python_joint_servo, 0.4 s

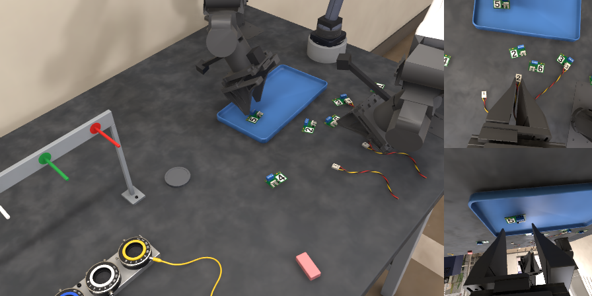R joints 46 28 90 45 60 -57, 328 47 38, -17 53 -83, -95 -30 1, 50. L joints -20 -7 137 60 59 69, 253 238 61, 3 -54 -84, -100 -4 -1, 9. Camera 871 606 652, -45 -56 -69, -74 67 -5
right.servo_j([0.795, 0.487, 1.579, 0.778, 1.054, -0.997])
right.gripper.move(0.050)
left.servo_j([-0.346, -0.119, 2.399, 1.050, 1.026, 1.207])
left.gripper.move(0.009)

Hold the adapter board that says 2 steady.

right.servo_j([0.902, 0.577, 1.317, 0.945, 1.118, -0.974])
right.gripper.move(0.053)
left.gripper.move(0.000)
